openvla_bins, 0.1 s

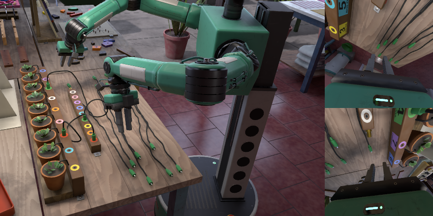R -448 -206 1501, -42 59 69, -82 8 -57, 23. L -126 67 1095, 9 98 18, 69 -19 70, 23. Camera 803, 8 -84 -54

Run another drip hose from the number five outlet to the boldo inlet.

128 132 133 139 122 128 54 131 140 125 120 138 122 54
